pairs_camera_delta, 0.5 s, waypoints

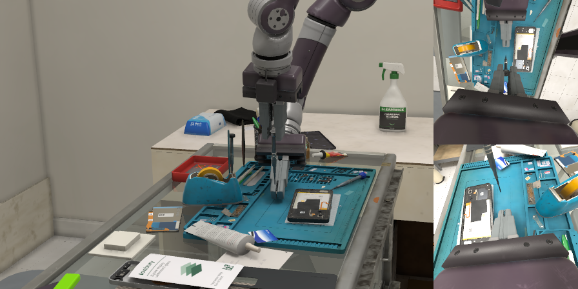R 118 90 1407, -14 81 -58, -98 -2 20, 2. L 102 -24 1302, 6 87 49, 93 13 -33, 14. Base. Camera 486, -3 -96 -26

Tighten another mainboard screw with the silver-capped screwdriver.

R: position x=+1 y=+0 z=+0 rotation rx=-2.1 ry=-0.1 rz=+0.7 grip=+3 | L: position x=+6 y=-3 z=+21 rotation rx=-1.0 ry=-0.6 rz=+1.0 grip=-14 | base forward=+0 left=+0 turn_left=+0.0
